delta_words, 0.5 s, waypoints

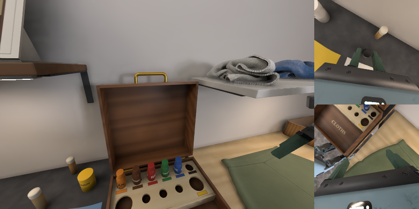R 302 216 159, -43 89 15, 34 1 94, 110. L -635 321 126, -24 87 43, 87 0 50, 33. Base. Head -9 20. Camera 395, 0 34 94, 100 0 0

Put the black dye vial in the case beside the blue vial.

R right 0 L right 0 close 8
